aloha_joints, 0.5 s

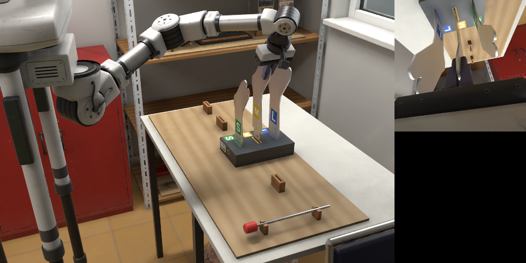R joints -41 112 90 72 91 114 54, 818 130 325, -7 46 -89, -99 -17 0, 4. Torso joints 659. Base. Camera 376 -1142 827, 14 87 -47, 98 -18 -3
[-0.713, 1.948, 1.575, 1.264, 1.597, 1.986, 0.936, 0.03, 0.659, 0.000, 0.000, 0.000]

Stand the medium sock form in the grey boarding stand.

[-0.715, 1.933, 1.585, 1.282, 1.604, 1.974, 0.920, 0.00, 0.659, 0.000, 0.000, 0.000]
